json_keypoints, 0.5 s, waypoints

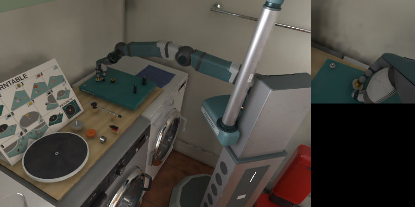R 556 651 946, -12 20 -97, 83 55 1, 12, tips 15 27 124, 15 66 126, 6 43 74. Base. Camera -662 705 1678, 75 -26 -60, -26 -96 9
{"arm": {"points": [570.6, 626.6, 1062.5, 542.5, 642.3, 945.8, 569.4, 660.1, 946.2], "thumb": [15.2, 27.4, 124.3], "index": [14.9, 66.1, 125.9], "middle": [6.4, 43.3, 74.1]}, "base": [0.0, 0.0, 0.000]}

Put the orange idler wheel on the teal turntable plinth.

{"arm": {"points": [571.0, 626.8, 1065.5, 540.6, 641.8, 949.1, 569.3, 660.6, 949.1], "thumb": [15.2, 25.3, 124.3], "index": [15.3, 68.5, 125.5], "middle": [6.3, 43.3, 74.0]}}
